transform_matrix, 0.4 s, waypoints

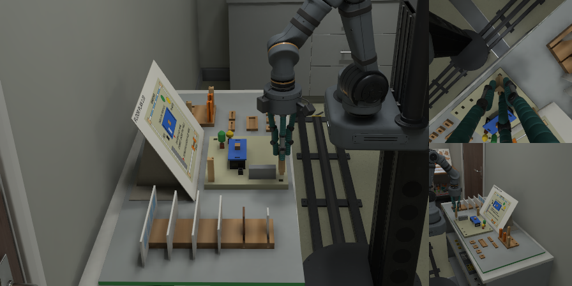R 294 224 126, -1 0 -100, -4 100 0, 22. Base. Camera 334 1670 958, 9 -87 -48, -100 -8 -4
matrix: -0.999 -0.035 -0.010 0.294 -0.035 0.999 -0.003 0.224 0.010 -0.002 -1.000 0.126; gripper: 0.022
base: 0.000 0.000 0.000

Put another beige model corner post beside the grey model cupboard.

matrix: -0.999 -0.036 -0.004 0.295 -0.036 0.999 0.002 0.223 0.004 0.003 -1.000 0.112; gripper: 0.019
